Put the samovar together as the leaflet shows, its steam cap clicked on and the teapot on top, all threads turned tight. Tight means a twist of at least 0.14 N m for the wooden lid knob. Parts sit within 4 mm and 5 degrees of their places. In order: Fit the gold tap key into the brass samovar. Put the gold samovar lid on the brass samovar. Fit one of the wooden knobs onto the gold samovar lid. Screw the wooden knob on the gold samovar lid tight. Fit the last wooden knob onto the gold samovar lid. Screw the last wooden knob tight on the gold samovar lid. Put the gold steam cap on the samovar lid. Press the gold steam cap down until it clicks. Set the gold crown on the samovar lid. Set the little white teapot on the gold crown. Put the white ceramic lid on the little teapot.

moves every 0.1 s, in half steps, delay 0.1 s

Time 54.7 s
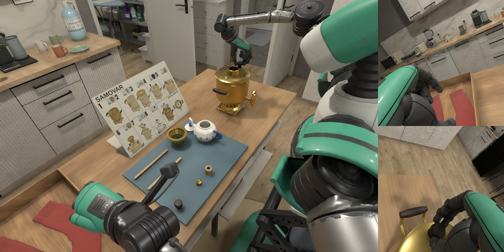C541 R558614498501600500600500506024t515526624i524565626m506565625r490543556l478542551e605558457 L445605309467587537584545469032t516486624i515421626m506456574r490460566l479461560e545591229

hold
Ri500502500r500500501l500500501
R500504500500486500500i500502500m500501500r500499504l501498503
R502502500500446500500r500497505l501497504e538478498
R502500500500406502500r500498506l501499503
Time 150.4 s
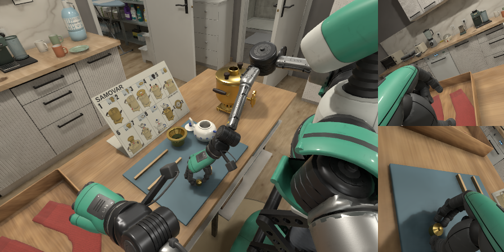C541 R499668365501600500401501485021t515529624i524565625m506564625r490540566l479539560e564584435 L445605309467587537584545469032t516486624i515421626m506456574r490460566l479461560e545590229

Rt500504500i500495500m500495500
Rt500502500i500499500m500499500
Rt501510497i499496498m500497498r500500499l500500499
R500492500t502518494i499493497m500494496r500500497l500500497
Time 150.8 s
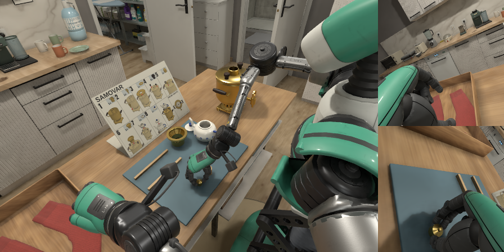C541 R499668365501600500401501485016t515530625i524562626m506561625r490540566l479539560e564584435 L445605309467587537584545469032t516486624i515421626m506456574r490460566l479461560e545590229

R502470500t502521493i498490497m500491496l501500497
R507446511r500500497
R515432528500496500500i498489496r500500497l501501498
R527432551500492500500m499491496r500500497l500500498e553440550
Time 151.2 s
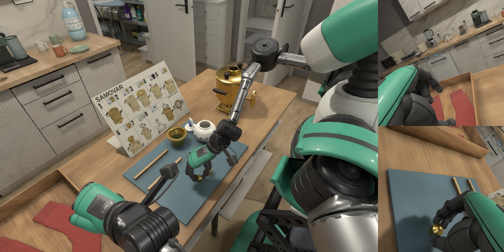C541 R501658368500600500401500484014t515532624i524562626m507561625r490540562l479540556e567579439 L445605309467587537584545469032t516486624i515421626m506456574r490460566l479461560e545590229

R538438574498490500500r500500497l500500498e574438560
R547444589500492500500i498490497r500500497l500500498e592440564
R550450596500492500500e606448563
R552454596500490500500r500501497l500501498e611454554 Le498496502
